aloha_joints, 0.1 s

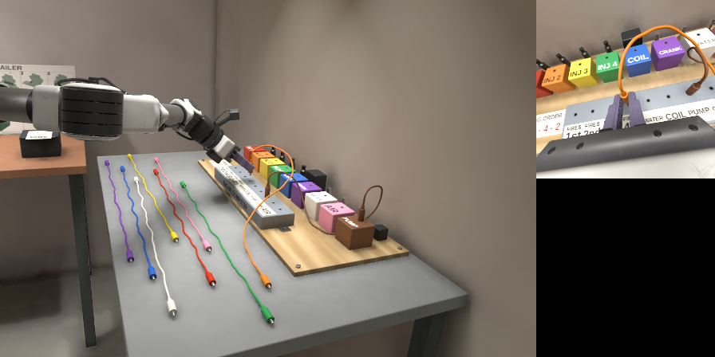R joints 26 94 -100 107 -139 59 77, 830 279 92, 71 29 -64, 38 -93 0, 12. Torso joints 625. Base. Camera 839 -816 443, 4 94 -33, 100 -2 6
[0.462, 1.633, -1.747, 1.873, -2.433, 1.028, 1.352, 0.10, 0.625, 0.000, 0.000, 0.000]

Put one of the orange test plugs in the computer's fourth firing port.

[0.459, 1.617, -1.757, 1.869, -2.454, 1.028, 1.359, 0.00, 0.625, 0.000, 0.000, 0.000]
